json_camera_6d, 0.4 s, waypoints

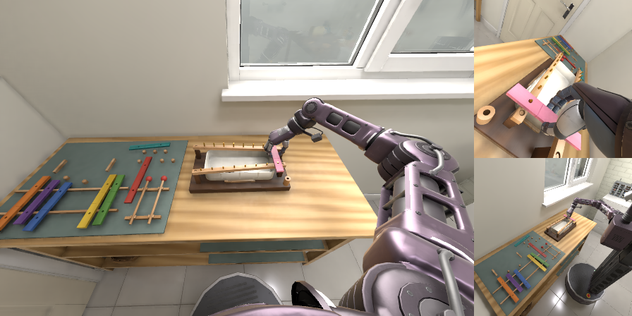R 147 -16 608, 1 68 74, -100 4 -2, 21, tips 12 22 104, 20 56 105, 6 56 105, -9 36 47, -18 35 43. Base. Head -13 47. Camera 550, 0 -68 -73
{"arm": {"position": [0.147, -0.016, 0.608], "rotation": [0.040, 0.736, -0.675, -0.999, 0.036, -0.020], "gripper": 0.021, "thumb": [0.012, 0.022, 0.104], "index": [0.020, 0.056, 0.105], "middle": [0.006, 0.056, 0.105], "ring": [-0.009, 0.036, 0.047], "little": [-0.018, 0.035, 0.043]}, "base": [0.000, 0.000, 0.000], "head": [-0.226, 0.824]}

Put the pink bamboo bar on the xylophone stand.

{"arm": {"position": [0.147, -0.016, 0.608], "rotation": [0.041, 0.735, -0.677, -0.999, 0.038, -0.019], "gripper": 0.026, "thumb": [0.012, 0.018, 0.105], "index": [0.020, 0.059, 0.105], "middle": [0.007, 0.059, 0.105], "ring": [-0.009, 0.036, 0.047], "little": [-0.018, 0.035, 0.042]}, "base": [0.000, 0.000, 0.000], "head": [-0.225, 0.824]}
